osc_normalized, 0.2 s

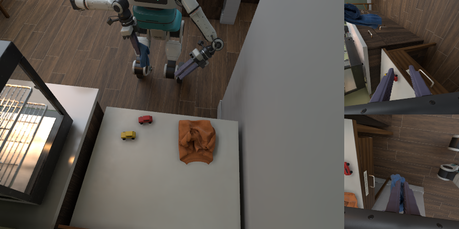R 483 -6 911, 13 25 -96, -99 0 -14, 8. L 562 232 843, 44 -69 -58, -33 47 -82, 41. Base. Camera 1374 294 1829, -49 -6 -87, -14 99 1

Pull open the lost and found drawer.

[0.000, 0.000, 0.000, 0.000, 0.000, 0.000, 0.93, 0.027, 0.033, -0.088, -0.102, 0.068, 0.115, 0.42, 0.000, 0.000, 0.000]
